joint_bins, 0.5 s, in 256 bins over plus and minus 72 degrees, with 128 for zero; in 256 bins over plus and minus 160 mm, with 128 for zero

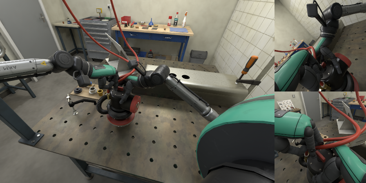R joints 7 46 -2 125 52 -66 57, 473 -196 206, 13 63 -77, 97 -23 -3, 77, tips 10 4 124, 21 95 125, 3 98 125, -14 97 121, -27 88 110. L joints 105 12 -108 82 -46 28 144, 472 -181 252, 4 -27 -96, -13 95 -27, 0, tips 21 -44 80, 17 -47 124, 6 -44 74, -10 -40 66, -22 -38 60. Torso joints 346. Base. Head -32 38. Camera 91 -47 564, 64 -42 -64, -53 -85 2

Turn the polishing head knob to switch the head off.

128 128 128 128 128 128 128 166 128 128 128 128 128 128 128 128 128 128 128 128 128 128 128 125 123 131 117 130 132 124 0 128 128 128 128 128 128 128 128 128 128 128 128 128 128 128 128 128 128 128 128 128
